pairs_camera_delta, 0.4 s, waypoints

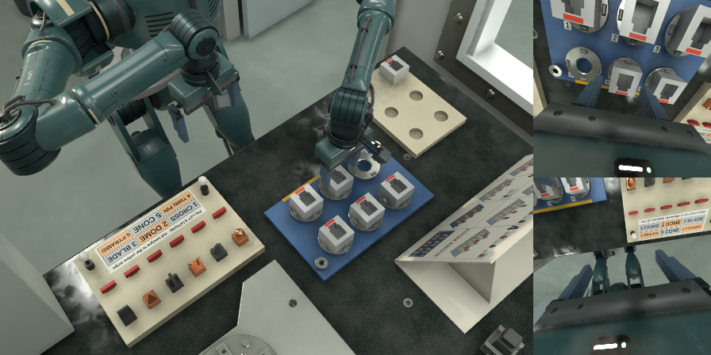R -108 -112 1052, 2 53 85, -74 58 -34, 110. L 153 -15 1186, 3 53 85, -79 53 -31, 66. Base. Camera 1085, -2 -53 -85

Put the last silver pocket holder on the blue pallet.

R: position x=+0 y=+0 z=+0 | L: position x=+39 y=-76 z=+11 rotation rx=-0.2 ry=+0.1 rz=-0.1 | base forward=-1 left=+0 turn_left=+0.0
